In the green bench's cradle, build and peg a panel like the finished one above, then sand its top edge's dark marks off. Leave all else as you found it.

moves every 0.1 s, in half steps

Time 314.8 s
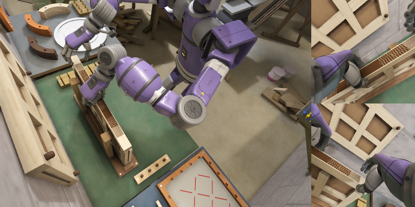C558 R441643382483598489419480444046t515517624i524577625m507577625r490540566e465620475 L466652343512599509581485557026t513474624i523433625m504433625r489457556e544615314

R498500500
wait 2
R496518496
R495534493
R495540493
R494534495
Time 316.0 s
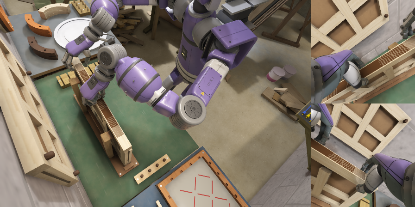C558 R440651381484598488419479444045t515517624i524577625m507577625r490540566e466625475 L466652343512599509581485557026t513474624i523433625m504433625r489457556e544615314

hold
Rt500504500i500496500m500495500
Rt500503500i500496500m500495500
Rt500503500m500495500
Rt500499500i500496500m500495500
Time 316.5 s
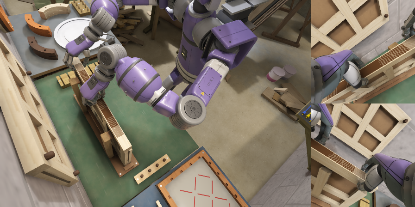C558 R440651381484598488419480444032t515523624i524570625m507569625r490540566e466625475 L466652343512599509581485557026t513474624i523433625m504433625r489457556e544615314

Ri500496500m500498500
Rm499501500
Rt500501500i500501500m499499500 Lt506458480i498524490m501524488
Rt501518496i499493498m499491497r500500499
Rt503535488i498485495m499483493r500500497
Rt506545479i497478492m499478489 L500508502t504457480i496524491m496521490
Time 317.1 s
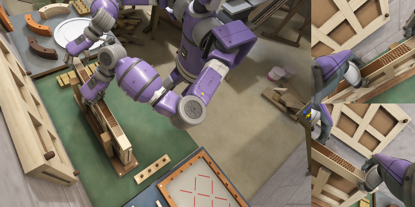C558 R440651381484598488419480444028t515524624i524567625m506567625r490540565e466625475 L466652342512599509580485558026t515475624i525434625m510434625r489457556e544615314

Rr500500497 L500508504500502500500
Rt506544479i497478492m500477489r500500497
Lt505457480m498522489
Rr500500497 L502508500
Rt505543479r500501497
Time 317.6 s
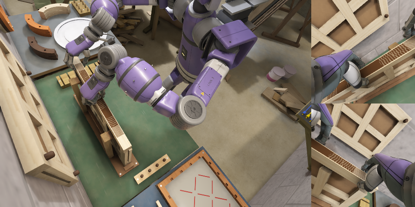C558 R440651381484598488419480444026t515526624i524566625m507566625r490540560e466625475 L466652343512599509581486557026t514475624i524434625m506433625r489457556e544615314

L502504500
Rr500501497 L500502500t504466487i497518494m499517493
L500502500t501488497i499506498m500506498
Lt500501500i500499500m500499500
Rt505543479r500501499 Lt500501500i501499500
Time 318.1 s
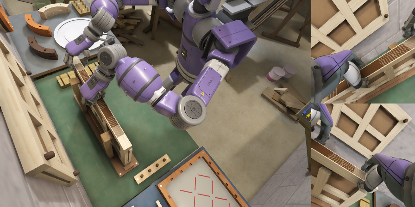C558 R440651381484598488419480445026t515526624i524566625m508566625r490542556e466625475 L466652342512599509581485557029t514476624i523433625m506433625r489457556e544615314

Lt500501500i500498500m500498500
Lt500501500i500498500m500498500
Lt500505500i500495500m500494500r500501502
Lt501510500i500489500m500489500r500501505
Lt501507500i500491500m500492500
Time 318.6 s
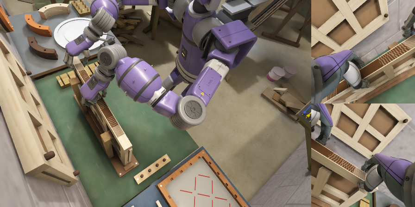C558 R440651381484598488419479445026t515525624i524566625m508566625r490543556e466625475 L466652342512599509581485557041t514482624i524426625m506426625r489458558e544615314

Li500495500m500496500r501501506
L502500498r501501505
L514496481496500504500t500499500i500501500r500501504
L530494463493500509500r500501503
L541492446491500513500
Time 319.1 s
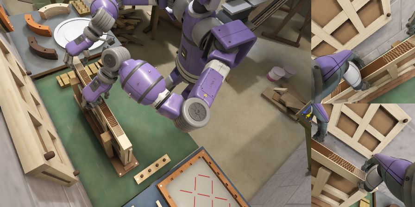C558 R440652381484598488419480445026t515525624i524566625m508566625r490543556e466625475 L469652338509599506581489558048t515485624i524422625m506421625r490460565e549615311

L548492436491502515500e582496465
L551494432488502517500e591494468
L551496432488500517500
L548498436491500515500
L546502438491502515500
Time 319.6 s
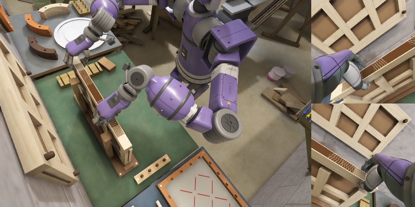C558 R440652381484598488419480445026t515525624i524566625m508566625r490543556e466625475 L482650320494600496582507557048t515485624i524422625m506421625r490460566e573615303

L546504440489502515500
L546506440489500513500
L537504449493500511500
L528504460495500510500
L516502479495500506500
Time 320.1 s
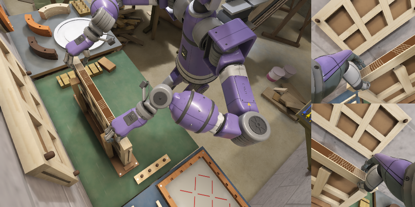C558 R440651381484598488419480445026t515525624i524566625m508566625r490543556e466625475 L492651306482598488581522555048t515485624i524422625m506421625r490460566e593614303

hold
Rt506543479r500501500
Lt500497500i500503500m500503500
Lt500495500i500505500m500505500
Li500505500m500505500
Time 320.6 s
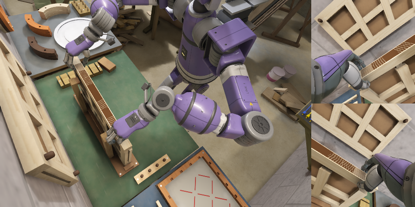C558 R440652381484598488419480444026t516525624i524566625m508566625r490543556e466625475 L492651305481597487580523555041t515482624i524425625m506425625r490460566e594614303

Lt500496500i500505500m500505500
Lt500497500i500505500m500505500
Lt500497500i500505500m500505500
Lt500496500i500505500m500505500
Lt500496500i500505500m500505500
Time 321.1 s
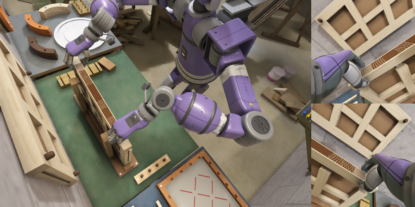C558 R440652381484598488419480444026t516525624i524566625m508566625r490543556e466625475 L492651305481597487580523555031t515478624i524432625m506432625r490460566e594614303

Lt500501500i500505500m500505500
Lt500492499i499504499m500504499
Lt502473492i498511496m500511495r500500498
Lt505457482i497518493m499517491r500500497
Lt506454479i497521492m499520490
Lt506455478i498523491m499522489r500500497
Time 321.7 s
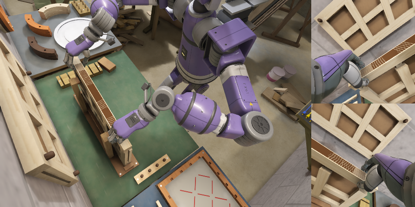C558 R440652380484598488419479444026t516525624i524566625m508566625r490543556e466625475 L492651305481597487580523555026t515475624i523434625m506434625r490460564e594614303

Lt506456479i498524491r500500497
hold
Ri497480493 Li496523491r500500497
R500498500
R500496498502498498500 L500500502502500498500t504455478r500499497
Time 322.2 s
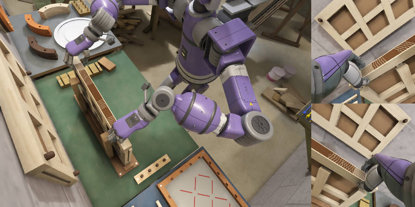C558 R440651381483598488419479444026t516525624i524566625m508566625r490543556e466625475 L493651305482597487580522555025t517475624i525435625m510435625r490460559e594614303

R498496498504498496500 L500498502504500496500
R496496496505498492500 L502498502505498494500
R494498495507498493500 L502500502505498492500r500499498
R496498498505498494500t507544478
R500500498
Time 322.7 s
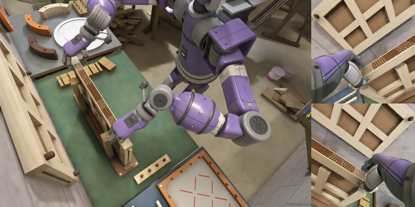C558 R439651380489599492420486442026t516525624i524566625m508566625r490543556e466623473 L493651305487599491580516558025t517475624i526435625m510435625r490458556e592614303

Lt504455478r500498499
hold
hold
R500502498500500498500 L500498500500500498500
R502502498 L502498500
R502504498500500498500 L502500500
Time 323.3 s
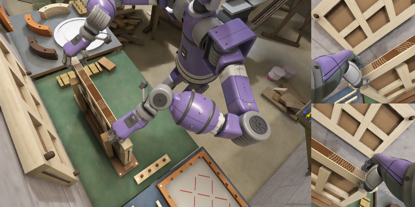C558 R439651380489599492420486442026t516525624i524566625m508566625r490543556e466623473 L493651305488599491580515558025t517475624i526435625m510435625r490456555e592613303

R502504498 L502504502500502500500
R500504498 L500506502
R500506500 L500506502
R502506500 L500506502
R502506500 L500506502t505455478i495522492m495523489
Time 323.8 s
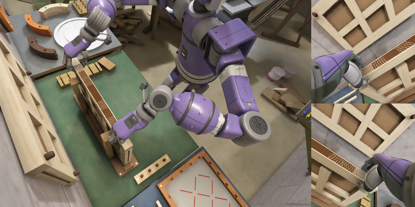C558 R439653380489599491420486442026t516525624i524566625m508566625r490543556e466624473 L494652305488599491580515558025t517475624i525435625m511435625r490456555e592614303

R500506498
hold
L498502500
hold
hold
R502506500 L500506502
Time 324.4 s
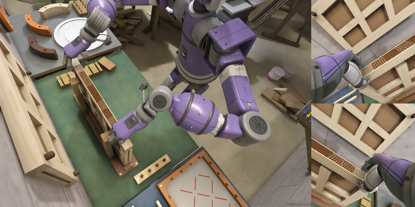C558 R439653380489599492420487442026t516525624i524566625m508566625r490543556e466624473 L493653305488599491580515558026t517475624i524435625m511435625r490456555e592614303

R502512498 L500512502
R502516498 L500516500
R500520498 L498518500
R500516498 L500520500
R500516500 L500516502
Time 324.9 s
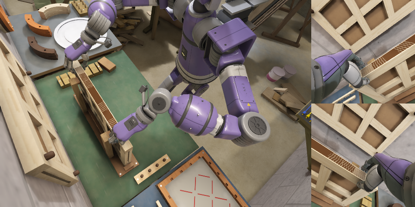C558 R439657380489599491420486442026t516525624i524566625m508566625r490543556e467626473 L494656305488599491580515557025t517475624i524435625m511435625r490456555e593615303

R502512500
hold
Lt506455478m494524488
R500502498
L498502500
R500508498 L498506502
R500512498 L500512502
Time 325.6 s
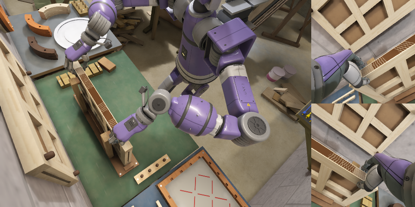C558 R439658380489599491420486442026t516525624i524566625m508566624r490543556e467627473 L493657305488599491580516557025t517475624i524435625m511435625r490456555e593615303

R502516500 L500518502
R500520500 L500522500
R500522498
Lt504455478i496523491m494521490
Rt505544478i497479492m498478490 L498522500
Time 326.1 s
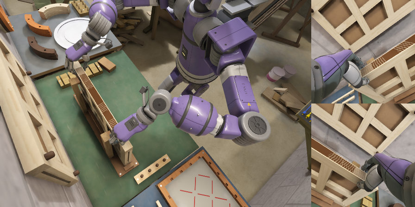C558 R439658380489599490420485442026t516526624i524566625m508566624r490543556e467627473 L493658305487599491581516557025t515475624i523434625m507434625r490456555e593615303

hold
R498520498 L500520496
R500512498 L502512496
R500504498t503534487i497484495m496484494e498492500 L503506494t505466487i500518494m502517493
R500504498t501513497i499495499m498494498 L501504494t501487497i500506498m501506498
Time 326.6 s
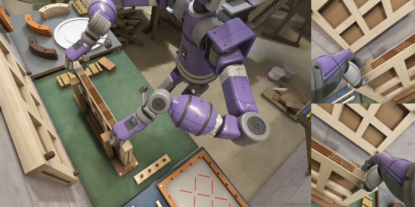C558 R439658380490599491420487442026t516525624i524566625m509566625r490543556e467626473 L493657306487599491581516557026t514475624i522434625m505434625r490456555e593615303

Rt500499500i500501500m501500500 Lt500501500i500499500m499500500
Ri500501500m501501500 Li499499500m498499500
Rt500499500i500502500m501502500 Lt500501500i499498500m499498500
Rt500499500i500502500m500502500 Lt500501500i499498500m500498500
Rt500494500i500506500m500505500r500499502 Lt500505500i500494500m500495500r500501502
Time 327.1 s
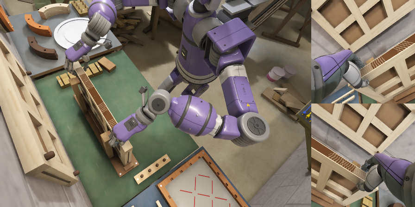C558 R439658380490599492420487442032t516522624i525569625m510569625r490543556e467626473 L493658305488599491581515557032t514478624i521431625m503431625r490456555e593615303

Rt500492499i500509500m499508500r500498505 Lt500508500i501491500m501491500r500501505
Rt499495500i499507500m498507500r500499505 Lt501506500i502494500m502493500r500501505
Ri499503500m497504500r500499505 Lt501502500r500501505
R500496500t499501500r500499505 L500496500i502500500m502500500r500501505
R500476500 L500474500r500501504
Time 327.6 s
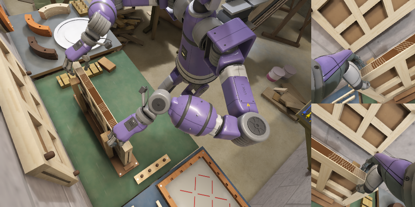C558 R439657380490599492420487442045t515516624i524576625m507576625r490541564e467626473 L493657305488599491580515557045t515484624i523424625m506424625r490459563e593615303

R500452502t500501500r500499503 L502448502t500496500i501502500m501503500r500501504
R500446516502494498500 L509438511500508498500t500491500i500505500m500505500
R503452536502488496500 L518444520500520496500t500490500i500505500m500505500
R508474565504484496500 L533474531501528492500t500496500i500505500m500505500
R514498586506480497500 L549506537501532492500t500497500i500505500m500505500
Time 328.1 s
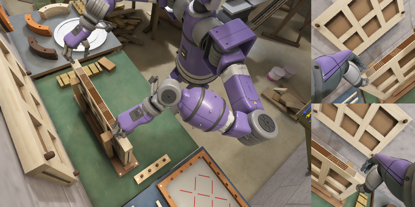C558 R441646390492599493425490434045t515517624i524576625m507576625r490540566e466620480 L499645310490599493589512544030t515475624i524430625m506430625r490459566e596611303

R526510589508478497500 L560532528501536492500t500501500i500501500m500501500
R537512580510476497500e522490582 L565546510499536492500t501488497i499505499m500505498r500500499
R532536569510474497500e527496575 L567558492499536492500t500499500i500502500m500502500r500501500
R520560564507474493500 L568566480501536492500t501492498i500505499m500505499r500500499
R510572561503476490500 L565570474501536492500t502482494i499511497m500510497r500500497
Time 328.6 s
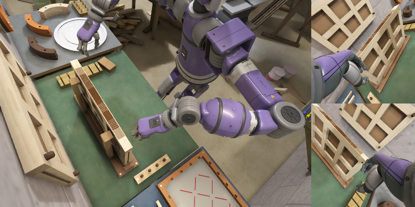C558 R448656410497600499442497418045t515517624i524576625m507576625r490540566e474621503 L517659310495600495599506512018t516468623i524435625m506435624r490460565e616606309

R507570555501480492500 L561574474501536494500t500498500i500502500m500502500r499500500e542492520
R506558547502484496500 L561580474500536496500t499508502i500496501m500496501r500500501
R503542534502490498500 L561582474500538496500i501493502
R502524518 L560588478501538494500m500496501
R499508506500498498500 L556584481500538496500t500503501
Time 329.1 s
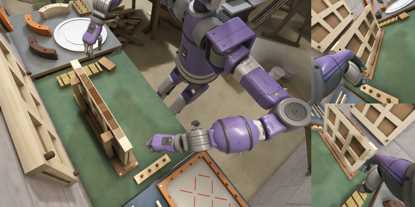C558 R449667420500600500451499413045t515517624i524576625m507576625r490540566e481622513 L533681304498600497598502479023t515472624i524434625m506434625r490460566e624605313

L552584483502538498500
L550588485502538498500
L545590488502536498500
L543590492502534496500
L531576495502528498500
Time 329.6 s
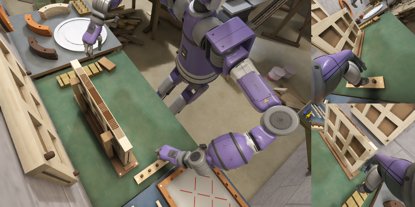C558 R449667420500600500452500413045t515517624i524576625m507576625r490540566e481622513 L546705301499600500586501449024t515473624i524434625m506433625r490460566e618610310

L516556498500518498500
L506530499500510498500
R500500500 L502510500500504500500
L500500500
hold
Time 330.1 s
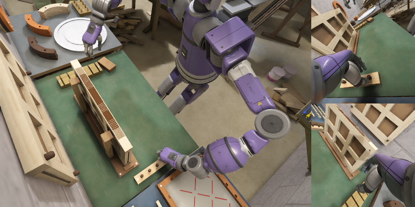C558 R449667420500600500451500413045t515517624i524576625m507576625r490540566e481622513 L547710300499600500582501443024t515473624i524434625m506433625r490460566e613613308

L500504500
L500518498
L500534498
L500540498502500500500
L500536500
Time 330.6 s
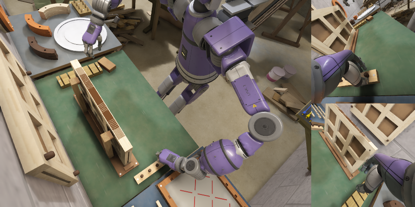C558 R449667420500600500451500413045t515517624i524576625m507576625r490540566e481622513 L547717300499600501583501444024t515473624i524434625m506433625r490460566e610615307

L500520500
L500506500
hold
Lt500496500i500503500m500502500
Lt500494500i500505500m500505500
hold
